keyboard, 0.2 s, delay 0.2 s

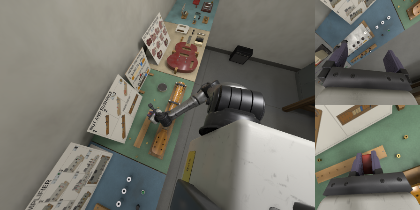R -53 790 281, -57 69 44, 58 -3 81, 21. L -261 355 -362, -18 95 24, 93 8 36, 94. Base. Head -69 66. Camera 889, 0 91 41, 100 0 0

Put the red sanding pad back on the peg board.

R> a25 f21 w1 e3 x21
